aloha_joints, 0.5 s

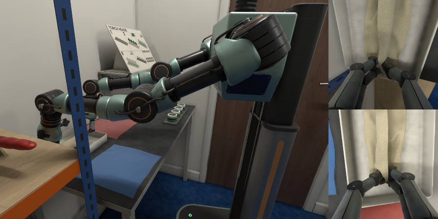R joints 60 -17 22 1 -69 25, 695 -5 802, 19 21 -96, 97 -22 14, 0, tips 0 -5 144, 12 1 146, -12 0 147. L joints 53 -5 38 -1 -73 -8, 734 172 808, 30 -6 -95, -93 20 -31, 0, tips 0 0 144, 12 -5 147, -12 -1 145. Torso joints 676. Base. Camera 233 691 1216, 11 -93 -34, -99 -13 3
[0.930, -0.089, 0.655, -0.014, -1.272, -0.146, 0.00, 0.000, 0.000, 0.144, 0.012, -0.005, 0.147, -0.012, -0.001, 0.145, 1.046, -0.297, 0.384, 0.013, -1.208, 0.442, 0.00, 0.000, -0.005, 0.144, 0.012, 0.001, 0.146, -0.012, 0.000, 0.147, 0.676, 0.000, 0.000, 0.000]

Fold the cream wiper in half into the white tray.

[0.898, -0.088, 0.775, 0.005, -1.271, -0.160, 0.00, 0.000, -0.027, 0.125, 0.012, 0.020, 0.133, -0.012, 0.020, 0.133, 1.062, -0.303, 0.416, -0.029, -1.205, 0.448, 0.00, 0.000, 0.022, 0.127, 0.012, -0.022, 0.132, -0.012, -0.023, 0.132, 0.676, 0.000, 0.000, 0.000]
